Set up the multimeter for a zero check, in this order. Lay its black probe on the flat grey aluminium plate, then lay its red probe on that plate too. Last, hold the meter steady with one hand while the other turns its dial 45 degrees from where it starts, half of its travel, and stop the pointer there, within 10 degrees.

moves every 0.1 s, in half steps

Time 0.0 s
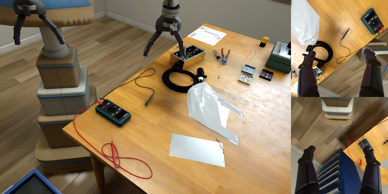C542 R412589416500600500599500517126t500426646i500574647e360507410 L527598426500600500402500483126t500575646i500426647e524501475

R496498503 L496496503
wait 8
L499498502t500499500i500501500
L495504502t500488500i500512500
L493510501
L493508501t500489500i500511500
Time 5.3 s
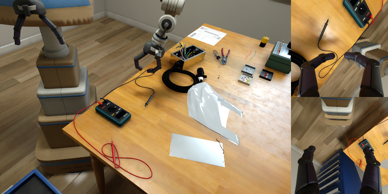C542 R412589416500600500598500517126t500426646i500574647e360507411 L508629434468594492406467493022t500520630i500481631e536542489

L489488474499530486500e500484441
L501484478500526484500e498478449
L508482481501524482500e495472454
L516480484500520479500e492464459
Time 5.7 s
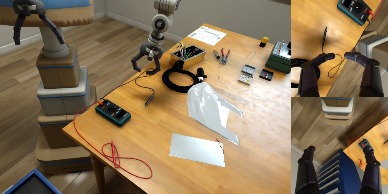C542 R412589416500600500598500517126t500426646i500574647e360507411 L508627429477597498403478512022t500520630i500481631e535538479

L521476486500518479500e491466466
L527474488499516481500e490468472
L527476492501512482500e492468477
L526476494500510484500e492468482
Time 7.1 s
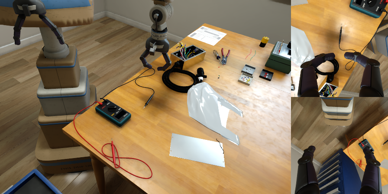C542 R412589416500600500598500517126t500426646i500574647e360507411 L519618425500600500404500527022t500520630i500481631e532526472

R497512501e506532494 L497512501e502530496
R496526503e507548492 L497526501e504554500
R498538504e507558492 L498538504e506566501
R498550504e507564490 L498548504e503570499
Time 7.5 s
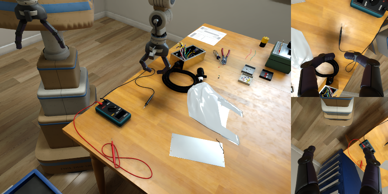C542 R412594416500600500598500517126t500426646i500574647e360515409 L519624425500600500404500528022t500520630i500481631e533535472

R497548501e506556494 L498546504e502562496
R497542501e504546497 L499542502e502556496
R496534503e503538499 L497534501500500500500e501550498
R496534503e503538499 L496532503e501550498
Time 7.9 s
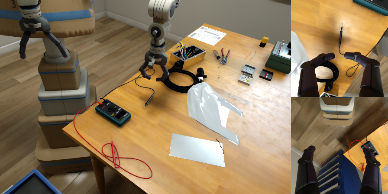C542 R412604416500600500598500517126t500426646i500574647e361525408 L519634425500600500404500527022t500520630i500481631e534547472

R496536503e503540499 L499534502e501550498
R496540503e503544499 L497540501e501554498
R497542501e503546499 L499542502e501558498
R497544501e503546499 L497542501e501558498
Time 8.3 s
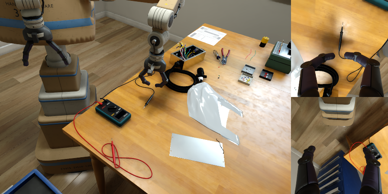C542 R412612416500600500598500517126t500426646i500574647e361534407 L519642425500600500404500527022t500520630i500481631e534558473

R498544504e504546497 L496544503e502554496
R498540504e504542497 L496540503e500546496
R496536503e504538497 L497534501e502538496
R497532501e503536499 L499528502e501534498
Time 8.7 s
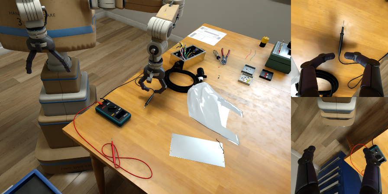C542 R412621416500600500598500517126t500426646i500574647e361543406 L519651425500600500404500527022t500520630i500481631e534567473

R497530501e502536501 L499528502e501536498
R498524504e502532501 L497522501e501536498
L497510501e502524496
hold
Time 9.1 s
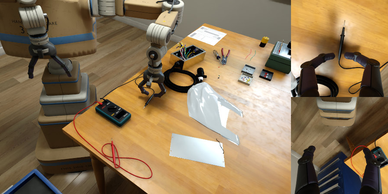C542 R412626416500600500598500517126t500426646i500574647e361549406 L519656425500600500404500527022t500520630i500481631e535574473

hold
hold
R497500501
hold
L497500501
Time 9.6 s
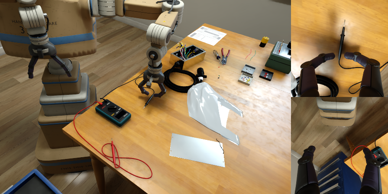C542 R412626416500600500598500517126t500426646i500574647e361548406 L519656425500600500404500527022t500520630i500481631e535574473

L497504501
L499508502
Re500502500 L498508504498502499500e499494497
L498508504
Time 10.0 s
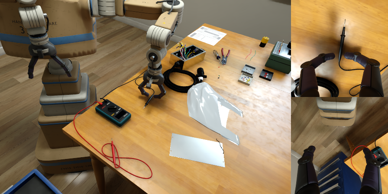C542 R412626416500600500598500517126t500426646i500574647e361549406 L519658425500600500404500528022t500520630i500481631e535574473

L497506501
L499508502
Re504500502 L499508502e498496492
L499508502
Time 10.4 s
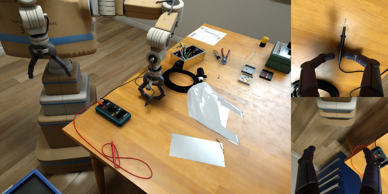C542 R412626416500600500598500517126t500426646i500574647e361549406 L519660425500600500404500528022t500520630i500481631e534573472

L497506501
L496508503
L497508501
L499508502
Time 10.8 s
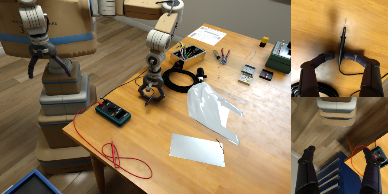C542 R412626416500600500598500517126t500426646i500574647e361548406 L519662425500600500404500528021t500520630i500481630e534573472

L499496502
hold
hold
hold
hold
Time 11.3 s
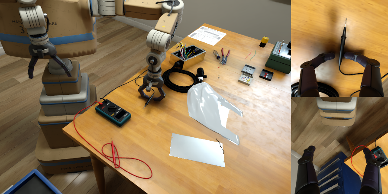C542 R412626416500600500598500517126t500426646i500574647e361548406 L519662425500600500404500528022t500520630i500481631e534573472

hold
Lt500496500i500503500
Lt500494500i500505500
hold
Lt500496500i500505500
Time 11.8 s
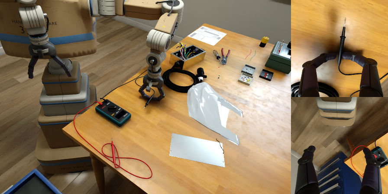C542 R412626416500600500598500517126t500426646i500574647e361548406 L519662425500600500404500528012t500514630i500485631e534573472

Li500505500
Lt500497500i500505500
Lt500497500i500505500
Lt500496500i500505500
Lt500500499i500503498
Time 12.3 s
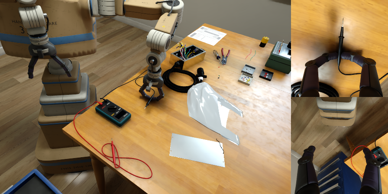C542 R412626416500600500598500517126t500426646i500574647e361548406 L519662425500600500404500528005t500512631i500490631e534573472

Lt500499497i500505496
L497500501
Lt500496498i500505498
hold
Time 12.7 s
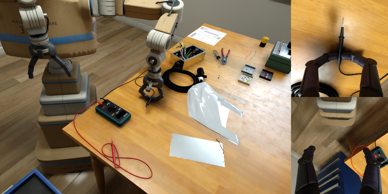C542 R412626416500600500598500517126t500426646i500574647e361548406 L519662425500600500404500528004t500512629i500491629e534573472

hold
hold
L499500502
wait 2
L500480500
Re504500502 L502460496498498499500e498478499
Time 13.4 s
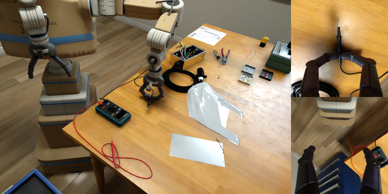C542 R412626416500600500598500517126t500426646i500574647e361549406 L520660425500600499404500528003t500511629i500491630e534573472

L508436486496492498500e499464502
L515420476492486498500t500496498i500506497e495452502
L529420459489476496500
L542434443483468493500t500495498i500508496
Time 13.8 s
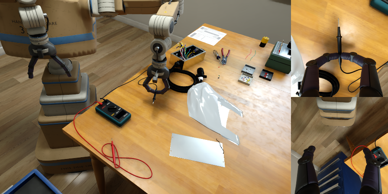C542 R412626416500600500598500517126t500426646i500574647e361548406 L524646418503600493401504516002t500511630i500492630e534565473

L552454430479462493500i500509495
L558470422477458492500t500494497
L560484419475456491500i500510494
L558494418475456491500
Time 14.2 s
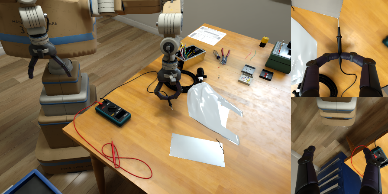C542 R412626416500600500598500517126t500426646i500574647e361548406 L537641401512597479402508485002t500511630i500492631e532563469

L558498418473456492500
L559498416473456492500
L561500417473456490500
L558504418473456490500
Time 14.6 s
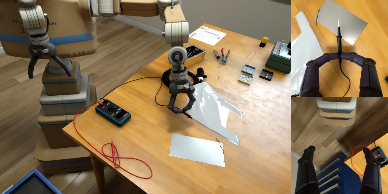C542 R412626416500600500598500517126t500426646i500574647e361548406 L550641384525592469412508454002t500511630i500492631e529564460

L557516420473458490500
L556528421475460491500
L554546429480464491500
L546558441481470492500
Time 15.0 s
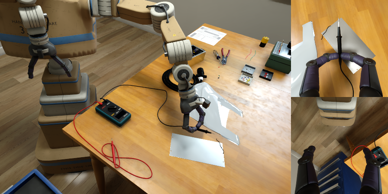C542 R412626416500600500598500517126t500426646i500574647e361548406 L562648368538585464428503431002t500511630i500492631e522570446

L534566455485480494500
L522562471491488495500
L512548486
L506532494496498498500
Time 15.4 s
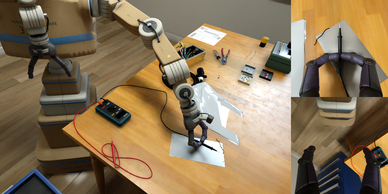C542 R412626416500600500598500517126t500426646i500574647e361548407 L567660362543583463434501425003t500511630i500492631e513583435

L500514500
L498504504
hold
hold
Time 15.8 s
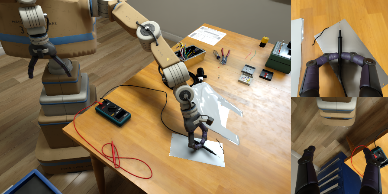C542 R412626416500600500598500517126t500426646i500574647e361548407 L568661361543582462434500425003t500511630i500491631e511585434

hold
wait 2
Lt500496498i500506497
Lt500499500i500501500
Lt500502500i500498500
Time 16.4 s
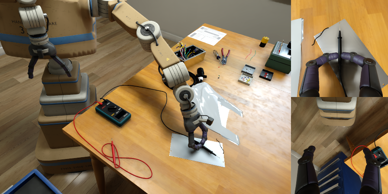C542 R412626416500600500598500517126t500426646i500574647e361548407 L568661361543582462434500425004t500511630i500491631e511585433

Lt500504500i500496500
Lt500510500i500490499
Lt500511501i500490500
Lt500510500
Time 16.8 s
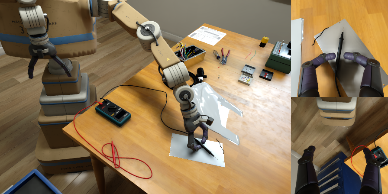C542 R412626416500600500598500517126t500426646i500574647e361548407 L568661361543582462434500425021t500520630i500482631e511585434

Lt500507501i500497500
hold
hold
Lt500501501
Lt500498500
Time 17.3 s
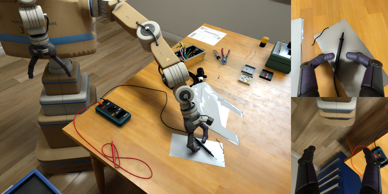C542 R412626416500600500598500517126t500426646i500574647e361548407 L568661361543582462434500425027t500524630i500481630e511585434

Lt500496499i500504498
Lt500493498i500508497
Lt500492497i500510495
Lt500499501i500497501
